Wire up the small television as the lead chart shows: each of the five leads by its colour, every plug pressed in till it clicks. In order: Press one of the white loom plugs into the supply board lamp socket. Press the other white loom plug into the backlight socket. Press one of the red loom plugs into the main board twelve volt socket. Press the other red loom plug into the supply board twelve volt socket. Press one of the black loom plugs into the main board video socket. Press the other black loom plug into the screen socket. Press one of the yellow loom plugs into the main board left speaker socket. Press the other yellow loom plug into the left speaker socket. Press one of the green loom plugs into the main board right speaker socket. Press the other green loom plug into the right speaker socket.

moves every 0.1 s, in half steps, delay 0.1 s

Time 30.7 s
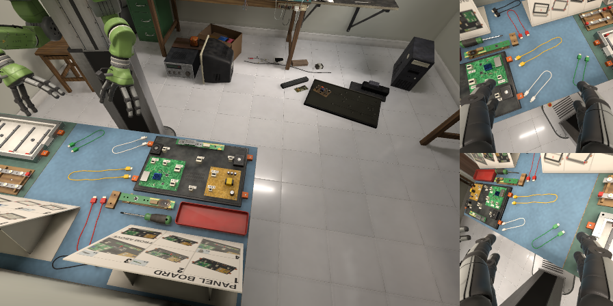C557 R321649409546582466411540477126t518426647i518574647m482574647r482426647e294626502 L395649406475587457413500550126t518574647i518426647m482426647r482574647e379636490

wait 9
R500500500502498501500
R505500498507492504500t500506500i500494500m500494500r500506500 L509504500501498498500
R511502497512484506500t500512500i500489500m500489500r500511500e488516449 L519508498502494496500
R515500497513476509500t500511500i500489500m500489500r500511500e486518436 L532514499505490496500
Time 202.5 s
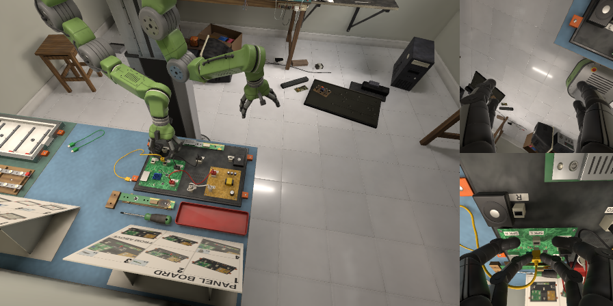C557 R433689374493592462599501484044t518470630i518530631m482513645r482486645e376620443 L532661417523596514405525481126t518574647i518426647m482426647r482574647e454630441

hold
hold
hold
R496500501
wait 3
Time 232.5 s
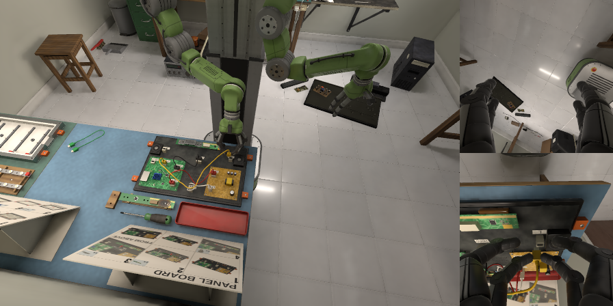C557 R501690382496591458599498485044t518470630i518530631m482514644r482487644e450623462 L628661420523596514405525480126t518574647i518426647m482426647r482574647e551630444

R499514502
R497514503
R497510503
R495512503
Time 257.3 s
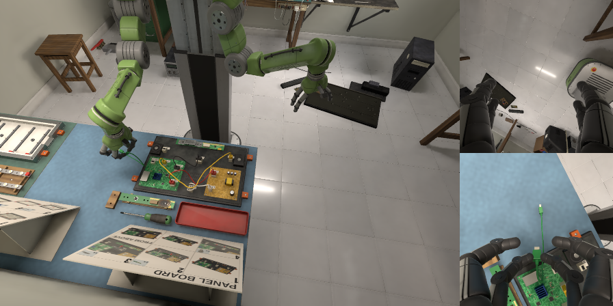C557 R396675372475595517557500582044t518470630i518530631m482514645r482487645e412617438 L588661426523596514405525481126t518574647i518426647m482426647r482574647e511630450

hold
hold
hold
hold
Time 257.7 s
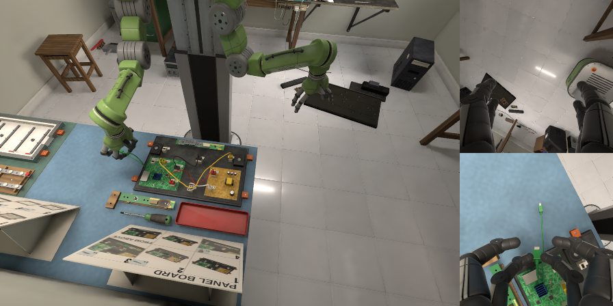C557 R397675372475595517557500582044t518470630i518530631m482514645r482487645e412617438 L588661426523596514405525480126t518574647i518426647m482426647r482574647e511630450

R504500501499504498500
R510500503497508495500
R517500507494514492500
R522500510491522489500
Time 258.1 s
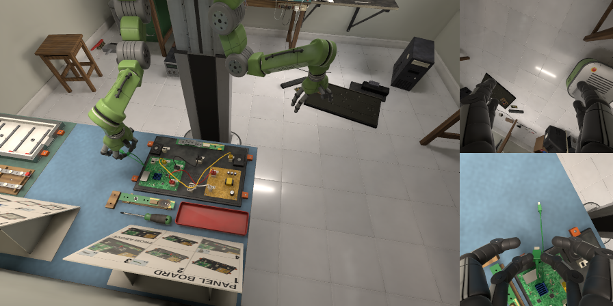C557 R398675372477596517559500581044t518470630i518530631m482514645r482487645e412617439 L588661426523596514405525481126t518574647i518426647m482426647r482574647e511630450

R532502513487530486500
R539504515485536486500
R544504514482538484500
R546504513480540484500
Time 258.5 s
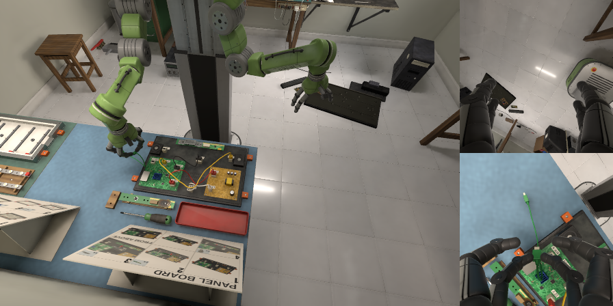C557 R405676374488599512574501567044t518470630i518530631m482514645r482487645e412617444 L588661426523596514405525480126t518574647i518426647m482426647r482574647e511630450

R542506514479540486500
R538508513477540485500
R532514513477542487500
R524520511476540491500
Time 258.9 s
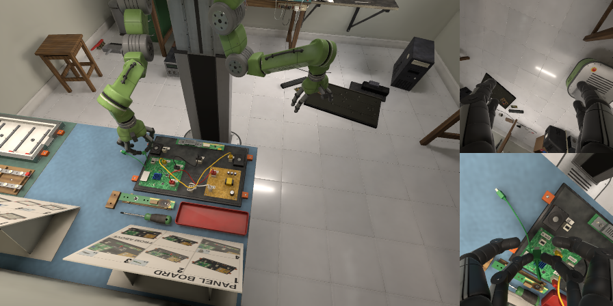C557 R413677376499600500589501546044t518470630i518530631m482514645r482487645e412619454 L588661426523596514405525481126t518574647i518426647m482426647r482574647e511630450

R516524509475540493500
R510526507475540493500
R507528506474540497500
R507528506475538499500
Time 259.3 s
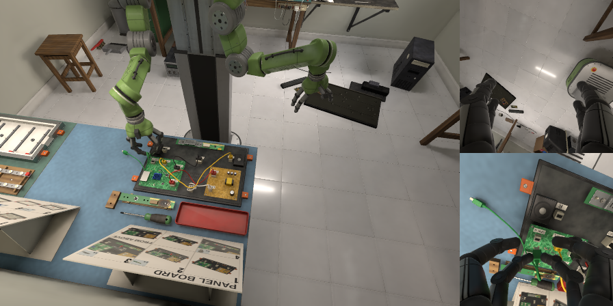C557 R418682377502598480599500513044t518470630i518530631m482514645r482487645e412622466 L588661426523596514405525480126t518574647i518426647m482426647r482574647e511630450

R505524504479532500500
R503520503481524501500
R503514503487518501500
R501510502492512500500
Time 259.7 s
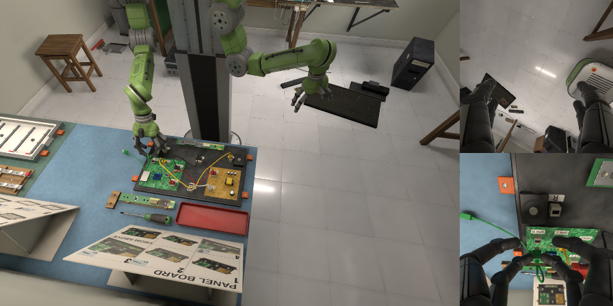C557 R420687377496594465599501489044t518470630i518530631m482514645r482487645e411623475 L588661426523596514405525480126t518574647i518426647m482426647r482574647e511630450

hold
hold
hold
hold
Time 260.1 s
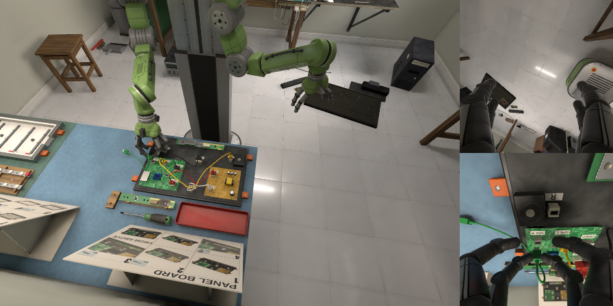C557 R420688377494592462599500484044t518470630i518530631m482514645r482487645e410624476 L588661426523596514405525480126t518574647i518426647m482426647r482574647e511630450

hold
hold
hold
hold
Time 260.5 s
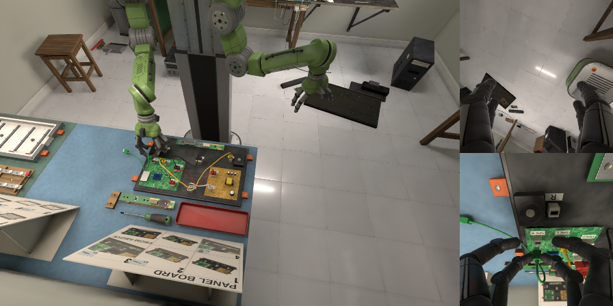C557 R420688377494592462599500484044t518470630i518530631m482514645r482487645e410624476 L588661426523596514405525480126t518574647i518426647m482426647r482574647e511630450

hold
hold
hold
hold
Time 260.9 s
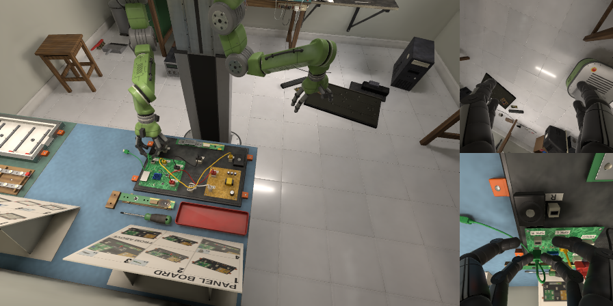C557 R420688377494592462599500484044t518470630i518530631m482514645r482487645e410624476 L588661426523596514405525480126t518574647i518426647m482426647r482574647e511630450

hold
hold
hold
hold
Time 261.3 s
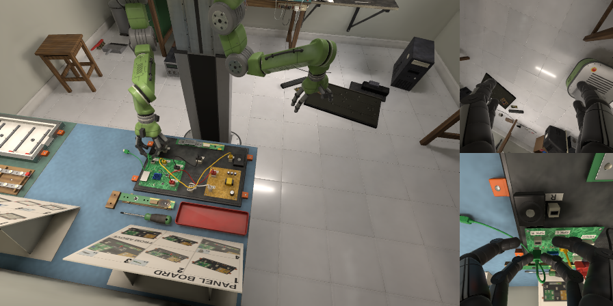C557 R420688377494592462599500484044t518470630i518530631m482514645r482487645e410624476 L588661426523596514405525480126t518574647i518426647m482426647r482574647e511630450

hold
hold
hold
hold
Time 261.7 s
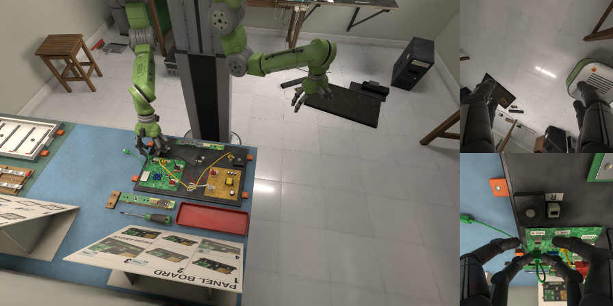C557 R420688377494592462599500484044t518470630i518530631m482514645r482487645e410624476 L588661426523596514405525480126t518574647i518426647m482426647r482574647e511630450

hold
hold
hold
hold
